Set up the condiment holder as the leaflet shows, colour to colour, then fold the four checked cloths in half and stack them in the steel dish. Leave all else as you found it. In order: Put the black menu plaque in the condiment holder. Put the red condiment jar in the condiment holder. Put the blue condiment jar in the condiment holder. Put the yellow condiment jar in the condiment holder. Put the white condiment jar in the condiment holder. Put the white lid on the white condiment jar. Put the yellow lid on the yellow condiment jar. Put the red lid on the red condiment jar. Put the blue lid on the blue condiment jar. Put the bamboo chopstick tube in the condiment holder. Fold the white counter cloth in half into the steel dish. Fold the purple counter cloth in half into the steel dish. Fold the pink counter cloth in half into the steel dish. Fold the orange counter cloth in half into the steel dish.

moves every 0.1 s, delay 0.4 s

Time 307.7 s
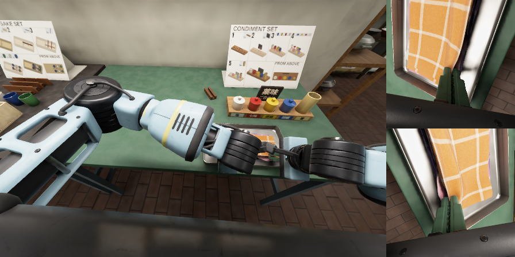C552 R571606306505589546509454588002e638551249 L526606311505589546491546412002e450547309 E504552

R501493505498500500500 L501493506499500500500
R501489509497500500500 L501489509497500500500
R501487511496500500500 L500487510496500500500
R501486512495500500500 L501485512495500500500
R501486512495500500500e496490511 L501486512495500501500
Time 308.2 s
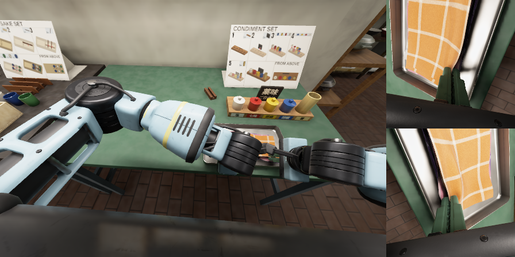C552 R571606306505588546509453588002e638551249 L526606311505589546491547412002e450547309 E504552

R501486512494500500500 L501486512494500501500
R501487512494500501500 L501486512494500500500
R501487513494500501500 L501486513494500500500e499490500
R501487513494500500500 L501487513495500501500
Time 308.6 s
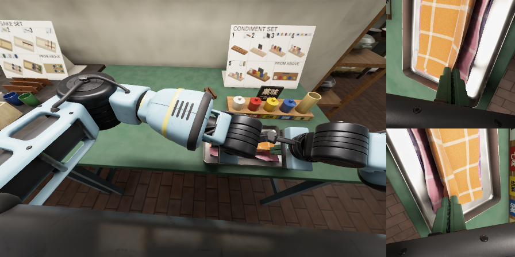C552 R572600311504591541509459591002e637549252 L526600315504591541491541409002e448544309 E504552

R501487513494500500500 L501487513495500501500
R501488513494500500500 L501488513494500500500
R501487513494500500500 L501486514494500500500
R501486513494500500500 L501486513494500501500
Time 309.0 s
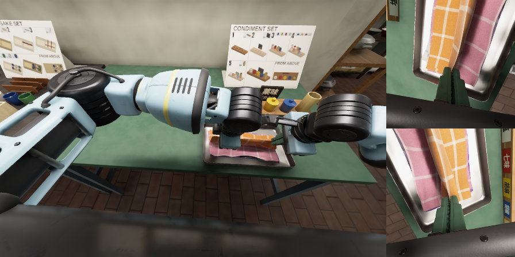C552 R572595316503594533510467594002e635545257 L526594321503594533491533406002e447541309 E504552

R501487514495500501500 L501487513494500501500
R501488514495500501500 L502488513494500500500
R502488514494500500500 L501488514494500500500
R501488514494500500500 L501488514495500501500
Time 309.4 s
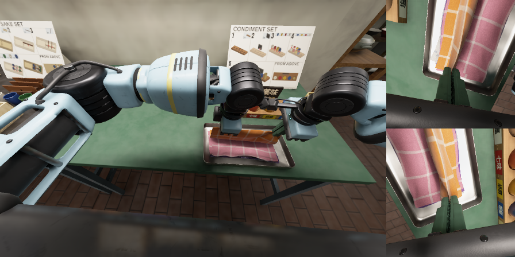C552 R572590321503597525510475596002e632543263 L527590326503597526490526404002e448539309 E504552

R501488514494500500500 L501488514495500501500
R501489514494500500500 L501488514494500501500
R501490515495500500500 L501489516495500500500
R501491516496501500500 L502491516496500500500
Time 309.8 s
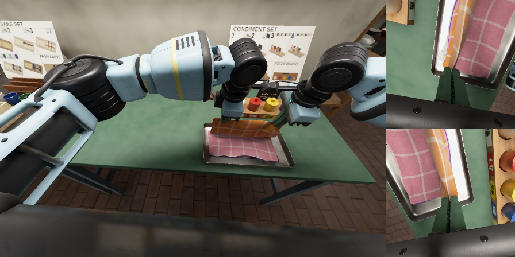C552 R573583327502599516510484598002e628541268 L527584332502599515490515402002e451537309 E504552

R501491516496501500500 L501491517496500501500
R501492516496500501500 L501491516496500501500
R501493513496500500500 L501493514497500500500
R501495509497500500500 L501495510498500500500
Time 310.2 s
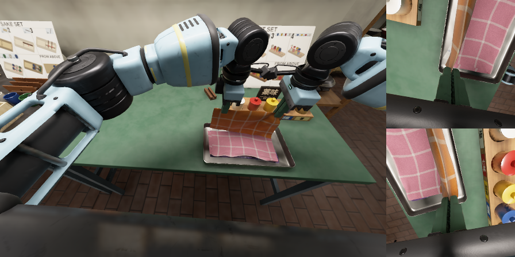C552 R573579334501600507510493599002e623538274 L528578338501600507490507401002e456534307 E504552

R500497505
L500499501
L500500500
hold
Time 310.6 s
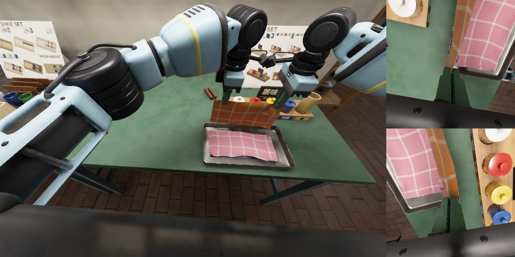C552 R574575340500600501510499599002e617537279 L528575345500600501490501401002e463532305 E504552

hold
hold
hold
hold
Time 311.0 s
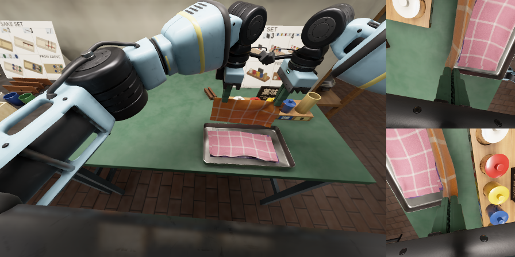C552 R574574342500600500510500599002e616536280 L528574346500600500490500401002e464532305 E504552

hold
hold
hold
hold
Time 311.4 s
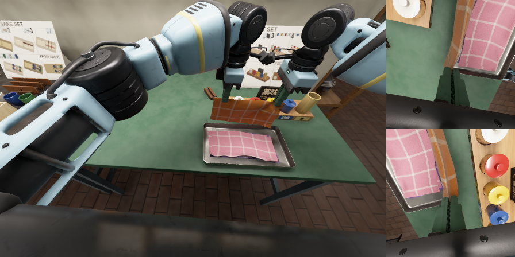C552 R574574342500600500510500599002e616536280 L528574346500600500490500401002e464532305 E504552

hold
hold
hold
hold
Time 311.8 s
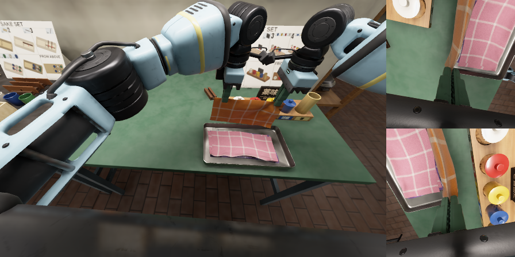C552 R574574342500600500510500599002e616536280 L528574346500600500490500401002e464532305 E504552

hold
R501500503501500500500 L500500503
R501500507502500500500 L501500507502500500500
R501501512504500500500 L501500512504500500500
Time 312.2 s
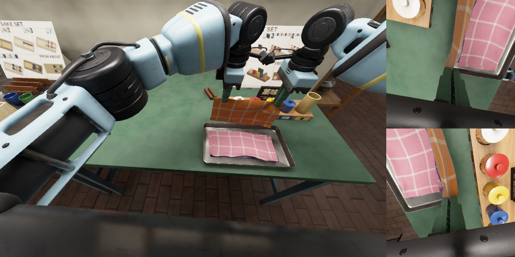C552 R574574342500600500510500599002e616536280 L528574346500600500490500401002e464532305 E504552

R501501515505500499500 L501501515505500499500
R500501515506500499500 L501501515506500499500
R500502514505500499500 L501502514506500500500
R500506509503500500500e499498501 L501506509
R501510504e502501498 L501510504
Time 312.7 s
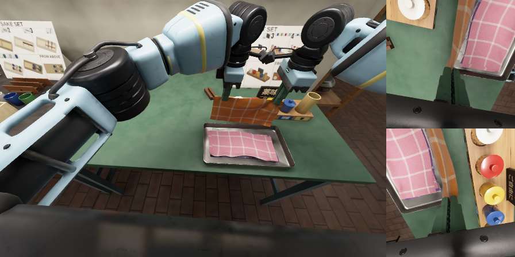C552 R574574344500600503510497599002e616536281 L529574349500600503490503401002e466532304 E504552

R501511499501500500500 L499511499
R499510494 L499509495501500499500
R499506490501500500500 L499507490
R499503487 L499504487e486499505
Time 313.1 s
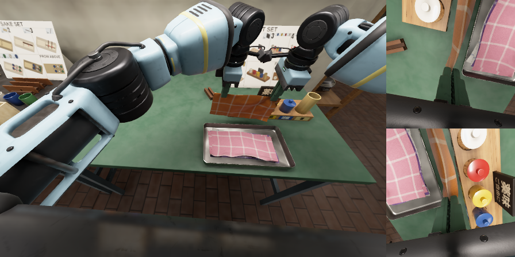C552 R574575350501600510510490599002e615536282 L529575355501599510490510401002e467532303 E504552

R500502486 L499502486500500500500
R499503486500500500500 L499501486501500500500
R499502486501500500500 L499502485
R499502486 L498503485
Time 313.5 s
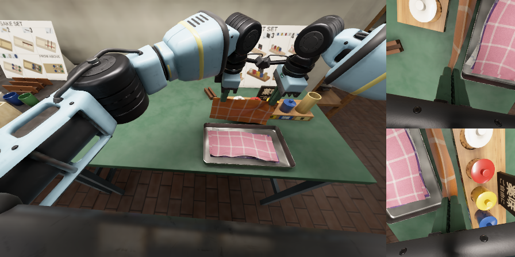C552 R574579348501599511510489599002e617538280 L529579353501599511490511401002e464534305 E504552

R499502486501500500500 L499502486501500500500
R499502486 L499502486
R499503486501500500500 L499503486
R499504487501500500500 L498504487501500500500
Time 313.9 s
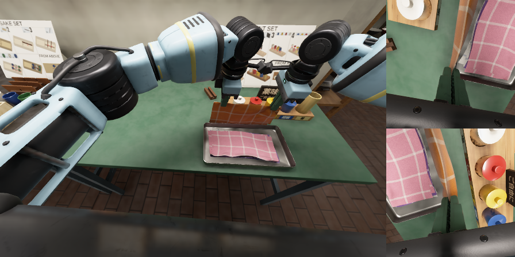C552 R574580342501599512510488599002e620539276 L528580347502599513490513401002e458534307 E504552

R499505487502500500500 L499505487
R499505487502500500500e508499491 L499506487502500500500
R500506488502500500500 L499507488502500500500
R500506488502500500500 L499507488502500500500
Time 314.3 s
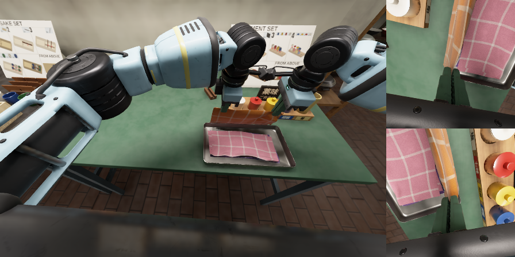C552 R573581336502599514510486598002e624539273 L528581340502599514490514401002e454535308 E504552

R499507489503500500500 L500507488502500500500
R499508489503500500500 L499508488503500500500
R499508489503500500500 L499508489504500500500e494499500
R499507489503500500500 L499507490503500500500
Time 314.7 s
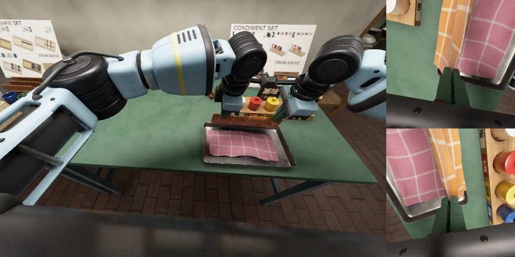C552 R573583330502599517510483598002e627539269 L527583335502599517490517402002e451536308 E504552

R499506492503499500500 L500506491502500500500
R500506493502500500500 L499506494502500500500
R500502497 L500502497
hold
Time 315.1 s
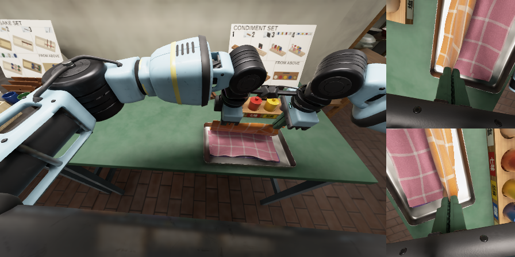C552 R573586326502598520510480597002e630541265 L527586330502598520490520403002e449537309 E504552

hold
hold
R500502498501500499500 L500502498501500500500
R500504495502500499500 L499504496502500499500
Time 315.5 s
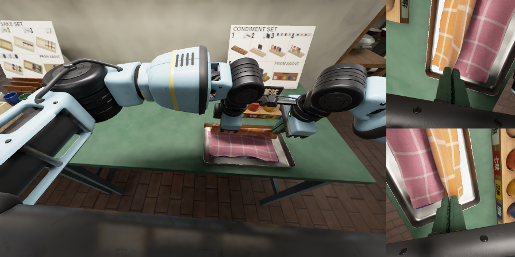C552 R572589323502597524510476596002e632542263 L527589327502597524490524403002e449538309 E504552

R499507493504500500500 L499507493503500499500
R499508491504500500500 L499509491504500500500
R500509490504500500500 L499509490505500500500
R500509490505500500500 L499509490505500500500
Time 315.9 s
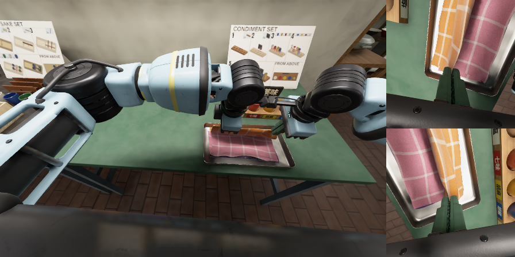C552 R572590322503597525510475596002e632542263 L527590327502597525490525404002e449538309 E504552

R499509490505500500500 L499509490505500499500
R499509490504499499500 L500510490504500499500
R499510490504500499500 L499510490504500500500
R499511490504500500500 L499510490504500500500
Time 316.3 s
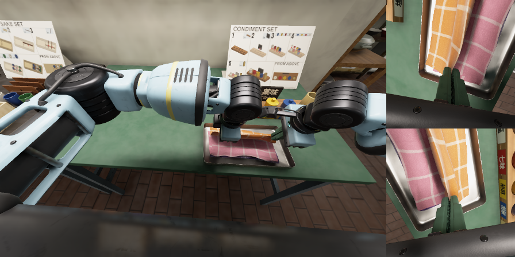C552 R572593319503595530510470595002e634544259 L527593323503595530490530405002e448540309 E504552

R499510490504500500500 L499510490504500500500
R499510491504500500500 L499510491503500500500
R499509491504500500500 L499510491503500500500
R499510490503500500500 L500511490504500499500
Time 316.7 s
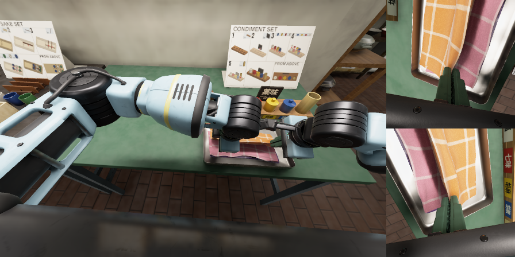C552 R572598314504593537510463592002e635546256 L526598319504593537491537408002e448542309 E504552

R500510490503500500500 L500511490504500499500
R499510491504500500500 L499510491503500500500e504501500
R499508493 L499508493503500500500
R500506495502500499500 L500505494
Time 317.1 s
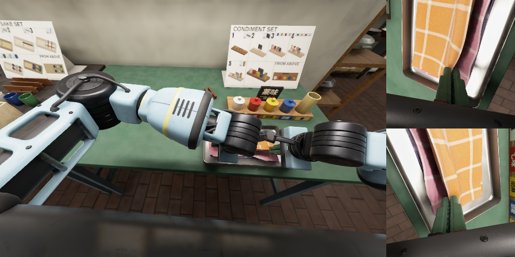C552 R571602310504591542509458590002e637548252 L526602315504591542491542410002e449544309 E504552

L500502497
R500501499
hold
hold
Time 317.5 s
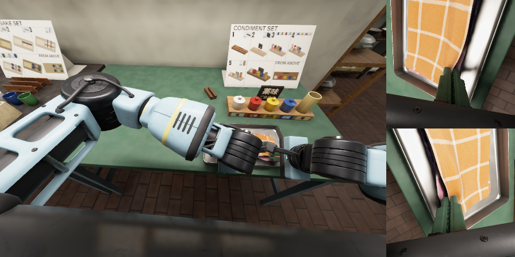C552 R571605306505589546509454588002e638550249 L526605311505588546491547412002e450544309 E504552

R500499501500500500515 L500499501500500500515
R500497502 L500498502
L500498502
hold
hold
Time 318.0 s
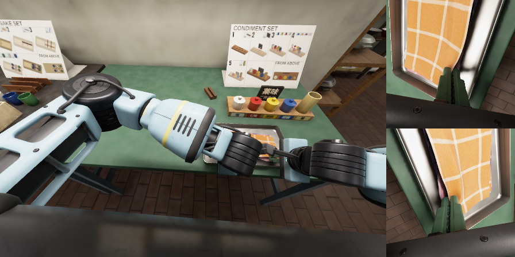C552 R571606306505588547509453588002e638551249 L526606310505588546491547412002e450545308 E504552

L500499500
R500496498498500501500 L500495498498500500500
R500490495496500501500 L500490495496500500500
R501482495493500500500 L500483495494500501500
R500477497491500500500 L500477497492500501500
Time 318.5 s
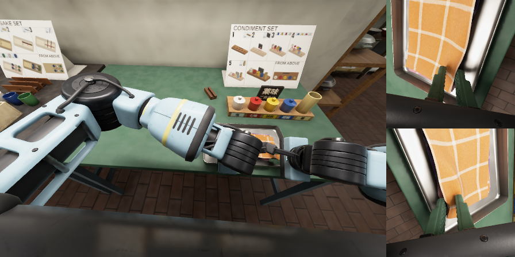C552 R571605306505588547509453588017e638550249 L526605311505588546491547412017e450545309 E504552

R500475503489500501500e496484511 L500474502489500501500
R501476508488499501500 L500475507488500501500
R501476512488499500500 L501476510488499501500
R501477513488499500500 L501476512488499501500
